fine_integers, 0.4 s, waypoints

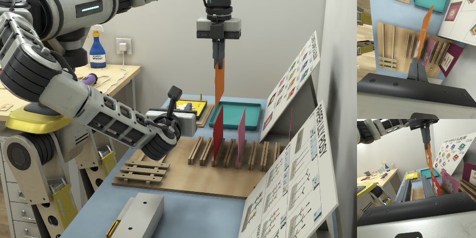R 387 -42 184, -20 98 0, 98 20 0, 28. L 416 140 252, 1 0 -100, 98 20 1, 0. Base. Camera 853 -1041 585, -40 84 -36, 91 42 -1
38745,-4212,18400,-10587,-12967,-10612,2827,41602,13954,25172,19803,24333,92,45,0,0,0

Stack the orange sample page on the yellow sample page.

36897,4859,18420,-10601,-12980,-10612,2827,35169,15497,25213,19835,24390,8,0,-2,0,1
